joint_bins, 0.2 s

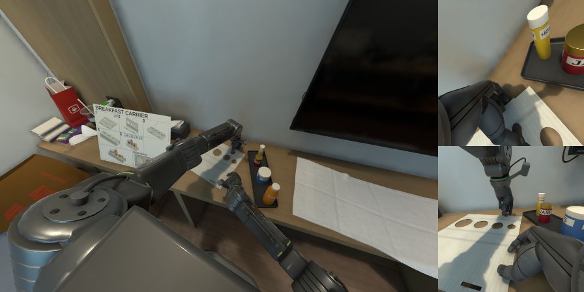R joints 26 0 -70 77 -19 -47 112, 459 185 12, 15 66 -73, 98 -21 1, 17, tips 16 19 104, 15 59 105, 5 37 61, -8 34 54, -18 33 49. L joints 55 17 -54 38 48 -60 10, 638 214 13, -32 3 -95, -94 9 32, 29, tips 13 -10 91, 13 -67 91, 5 -37 62, -8 -34 56, -18 -33 50. Torso joints 738. Base. Camera 120 37 657, 59 32 -74, 48 -88 0

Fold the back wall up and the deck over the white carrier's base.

128 128 128 128 128 128 128 49 128 128 128 128 128 128 128 128 128 128 128 128 128 128 128 129 125 129 121 130 129 124 91 128 128 128 128 126 128 128 128 128 128 128 128 128 128 128 128 128 128 128
